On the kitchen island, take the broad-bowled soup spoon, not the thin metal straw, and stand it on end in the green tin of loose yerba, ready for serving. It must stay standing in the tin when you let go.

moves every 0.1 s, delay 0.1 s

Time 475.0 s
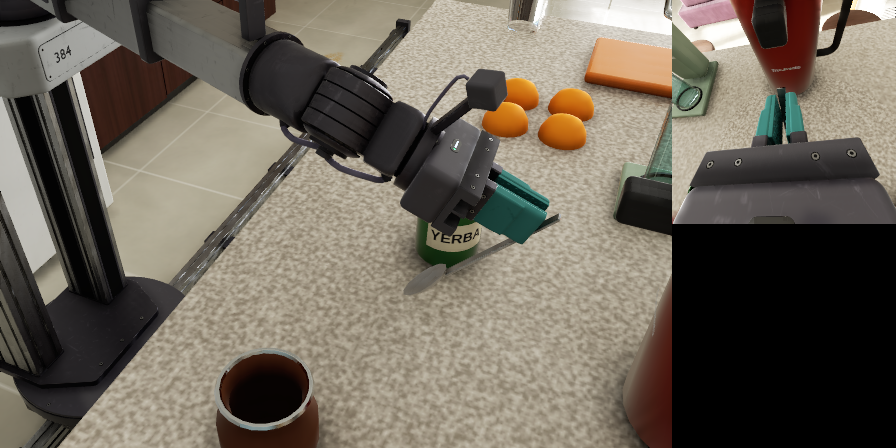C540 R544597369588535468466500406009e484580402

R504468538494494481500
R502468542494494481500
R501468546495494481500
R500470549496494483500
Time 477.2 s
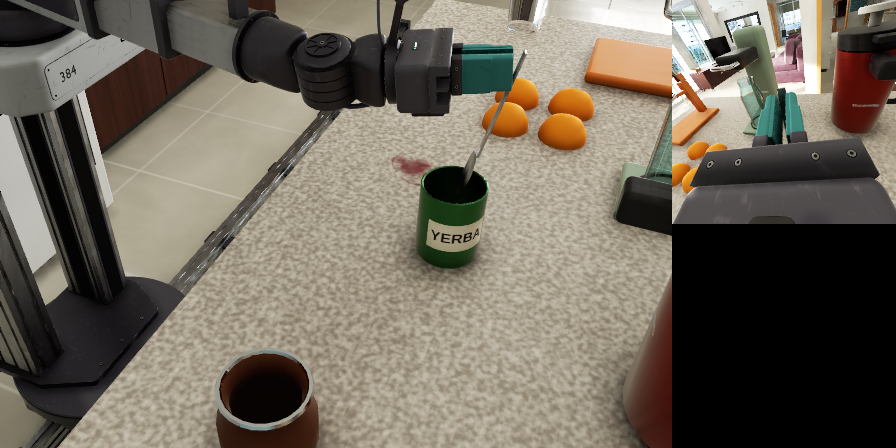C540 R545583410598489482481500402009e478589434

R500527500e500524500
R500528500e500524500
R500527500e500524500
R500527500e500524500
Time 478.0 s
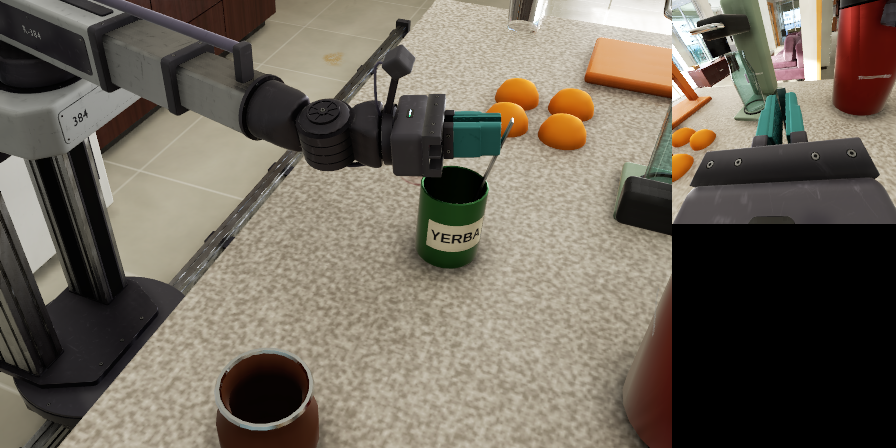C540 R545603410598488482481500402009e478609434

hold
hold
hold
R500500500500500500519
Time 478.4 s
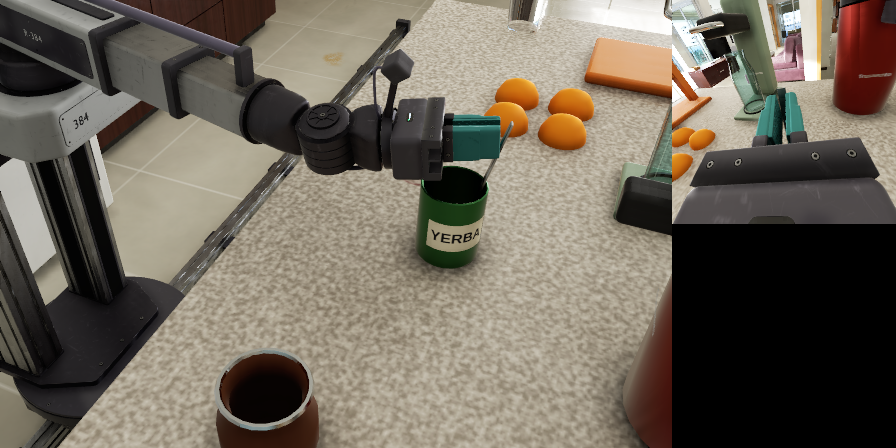C540 R545603410597487482481500402009e478609434

hold
hold
hold
hold
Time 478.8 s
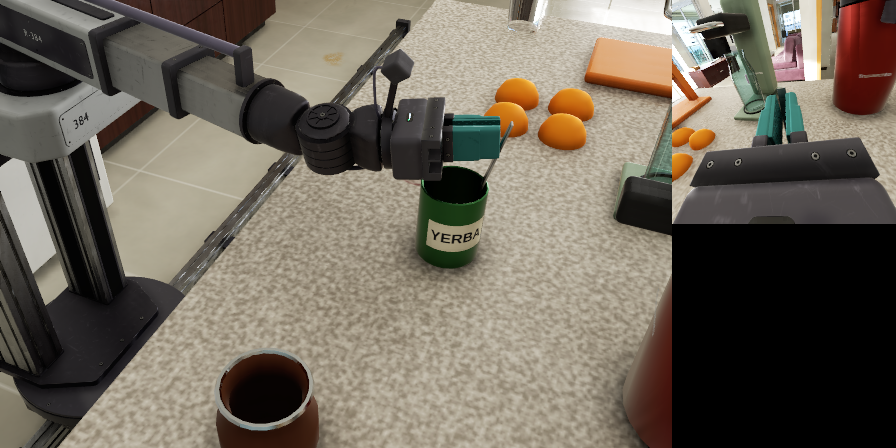C540 R545603410597487482481500402009e478609434

hold
hold
hold
R497500501500500500508
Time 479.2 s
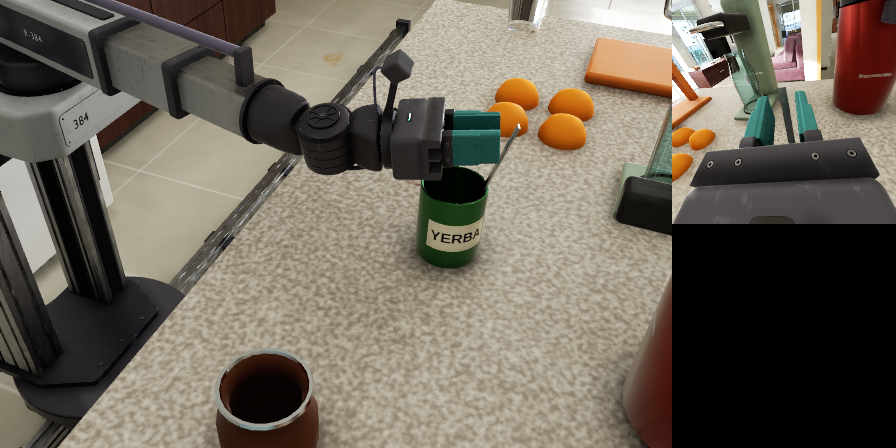C540 R545603410597487482481500402028e478609434

R489500502
R477500505500500500540
R462500508500500500540
R451500510500500500540
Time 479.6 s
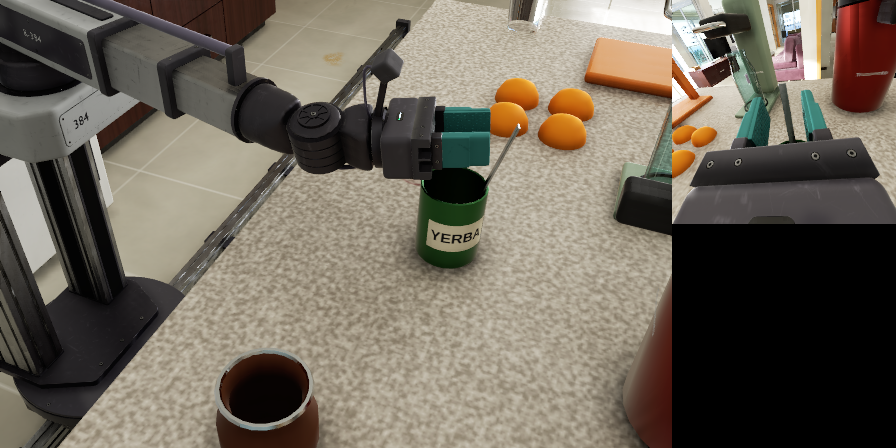C540 R541603411597487482481500402045e474609435

R446500510500500500540
R449500510
R458500508
R470500505
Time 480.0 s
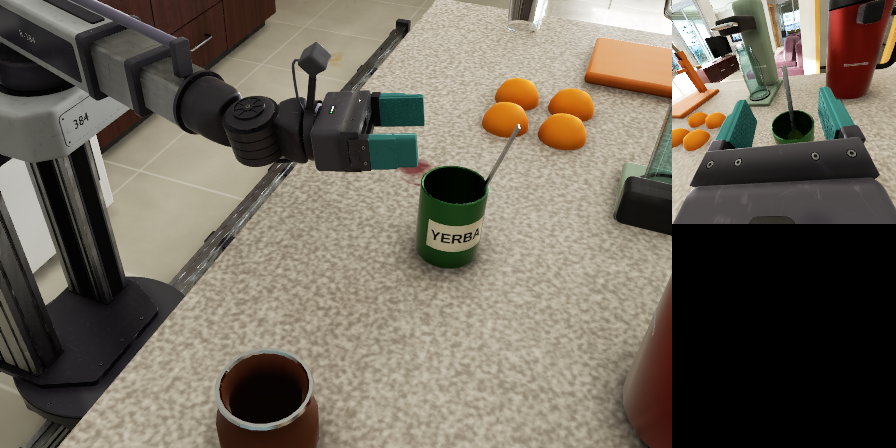C540 R523603414597487481481500402076e455609441

R485501502
hold
R500500500
hold
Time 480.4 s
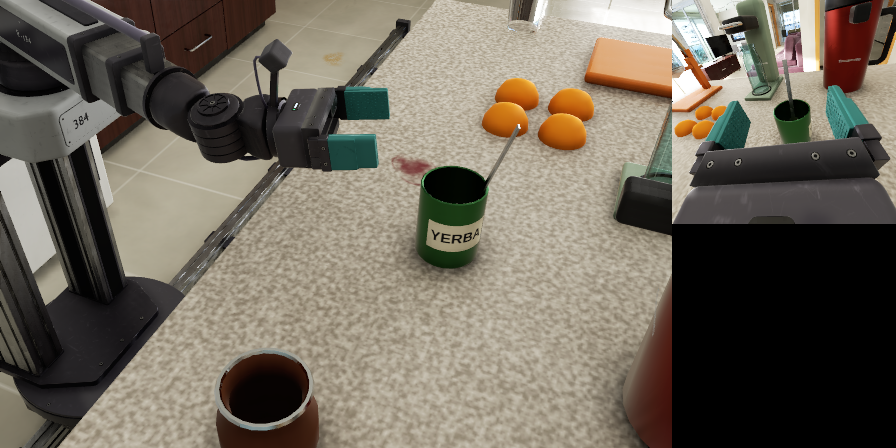C540 R513603416598488482481500402094e448609443

hold
hold
hold
hold
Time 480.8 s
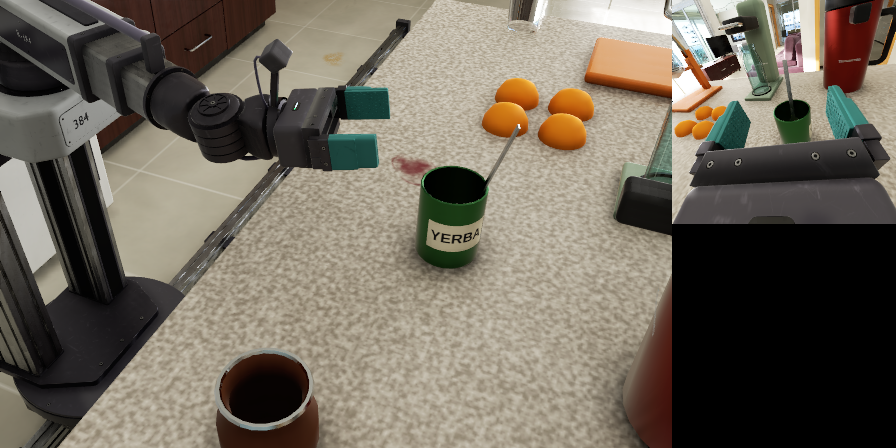C540 R513603416597487482481500402094e448609443

hold
hold
hold
hold
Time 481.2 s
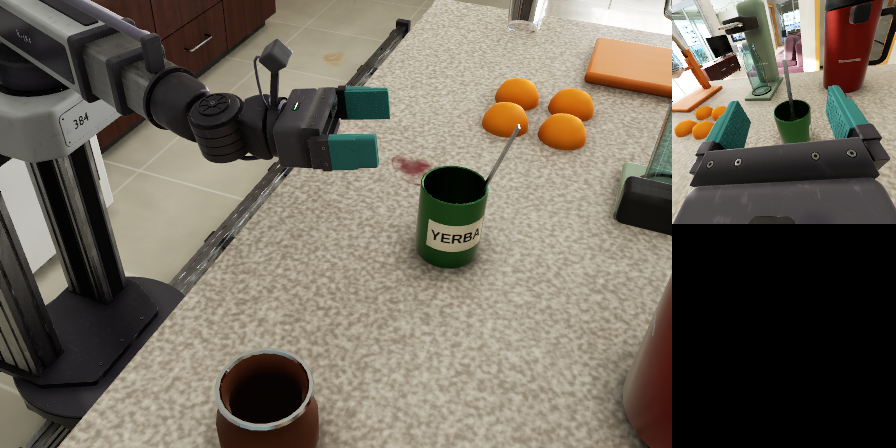C540 R513603416597487482481500402094e448609443

hold
hold
hold
hold
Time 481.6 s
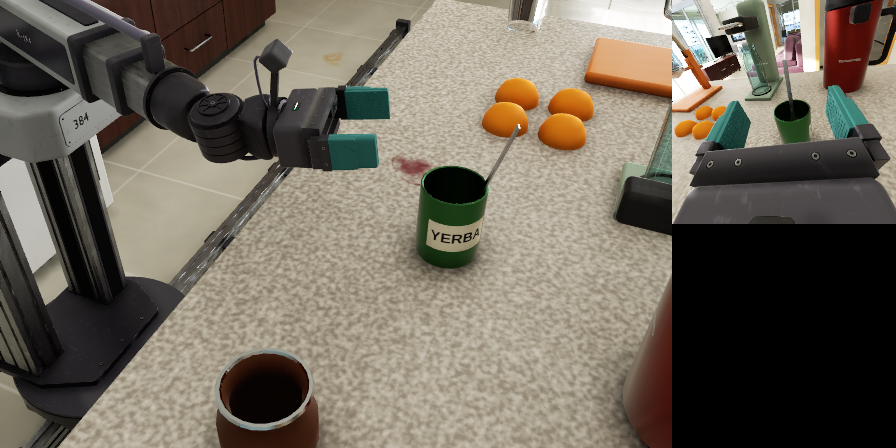C540 R513603416597487482481500402094e448609443

hold
hold
hold
hold
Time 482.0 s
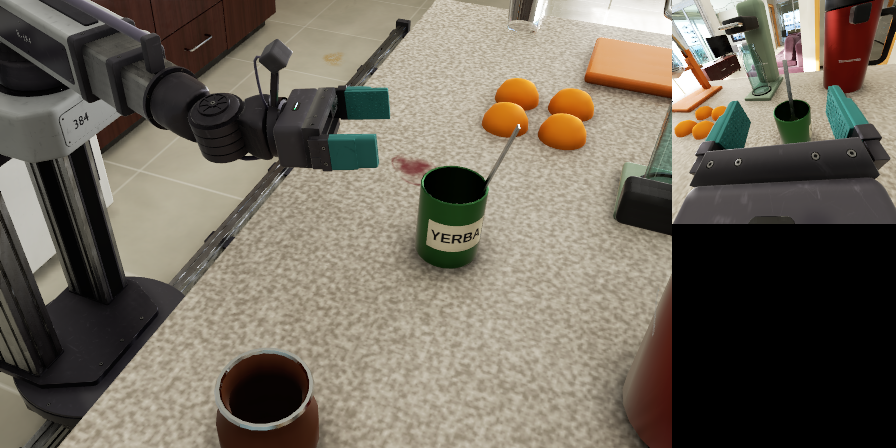C540 R513603416597487482481500402094e448609443

done
